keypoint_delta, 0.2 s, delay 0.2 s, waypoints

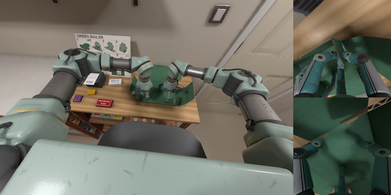R 153 591 424, -1 100 -1, -92 -1 -39, 101, tips 0 -59 146, 47 30 146, -53 28 146. L -13 544 383, 0 100 -1, -99 0 15, 1, tips 0 7 145, 8 -7 143, -4 -8 143. Base. Head 6 56. Camera 1458, 0 83 55, 100 0 0

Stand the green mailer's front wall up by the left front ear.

R499513496490498496518502507t500501500i500496502m508504501 L501515513505501500496501501t500489492i494506496m504510495 B500500500
